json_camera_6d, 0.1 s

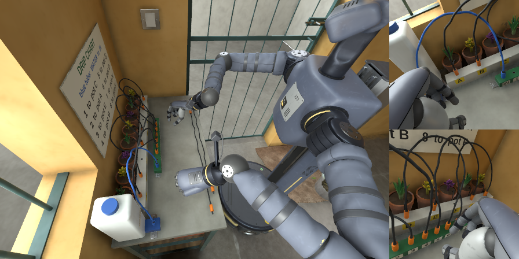R -103 -39 805, -39 75 53, -76 -59 27, 8, tips 15 30 124, 15 64 125, 6 43 74, -10 40 66, -22 39 60. L -29 174 603, -13 40 91, 98 -11 19, 9, tips 15 -30 125, 15 -64 126, 6 -43 74, -10 -40 66, -22 -39 60. Base. Camera 751, 6 -66 -75
{"right": {"position": [-0.103, -0.039, 0.805], "rotation": [-0.519, 0.295, -0.802, -0.760, -0.589, 0.275], "gripper": 0.008, "thumb": [0.015, 0.030, 0.124], "index": [0.015, 0.064, 0.125], "middle": [0.006, 0.043, 0.074], "ring": [-0.010, 0.040, 0.066], "little": [-0.022, 0.039, 0.060]}, "left": {"position": [-0.029, 0.174, 0.603], "rotation": [-0.174, -0.912, 0.373, 0.976, -0.110, 0.186], "gripper": 0.009, "thumb": [0.015, -0.030, 0.125], "index": [0.015, -0.064, 0.126], "middle": [0.006, -0.043, 0.074], "ring": [-0.010, -0.040, 0.066], "little": [-0.022, -0.039, 0.060]}, "base": [0.000, 0.000, 0.000]}

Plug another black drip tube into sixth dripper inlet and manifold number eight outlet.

{"right": {"position": [-0.086, -0.068, 0.825], "rotation": [-0.488, 0.456, -0.745, -0.809, -0.556, 0.190], "gripper": 0.008, "thumb": [0.016, 0.030, 0.125], "index": [0.015, 0.064, 0.125], "middle": [0.006, 0.043, 0.074], "ring": [-0.010, 0.040, 0.066], "little": [-0.021, 0.039, 0.060]}, "left": {"position": [-0.007, 0.184, 0.606], "rotation": [-0.180, -0.851, 0.493, 0.978, -0.101, 0.182], "gripper": 0.009, "thumb": [0.015, -0.030, 0.125], "index": [0.015, -0.064, 0.126], "middle": [0.006, -0.044, 0.074], "ring": [-0.010, -0.040, 0.066], "little": [-0.021, -0.039, 0.060]}, "base": [0.000, 0.000, 0.000]}
